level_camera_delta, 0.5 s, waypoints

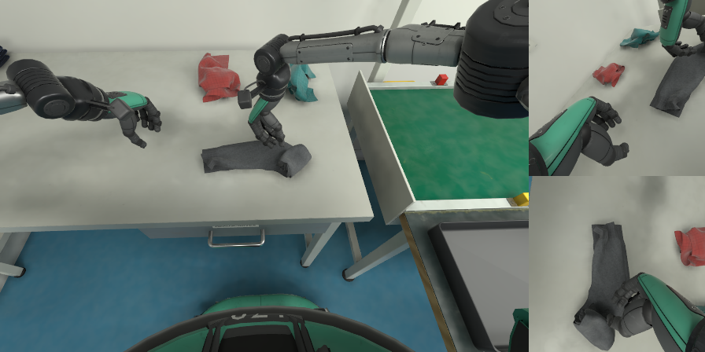R 32 471 405, 48 83 -29, -70 56 44, 19, tips 15 30 125, 20 63 125, 4 64 125, -13 64 122, -28 66 109. L -266 413 378, 0 100 0, -29 0 -96, 36, tips 15 -21 124, 21 -72 125, 4 -73 125, -12 -73 122, -28 -75 109. Base. Head -3 52. Camera 1308, 0 84 54, 100 -1 0

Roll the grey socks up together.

R545463465535499558500t500500500i500500500m500500500l500500500 L500500500500500500501t500501500i500500500m500501500r500500500l500500500 B500500500 E500500
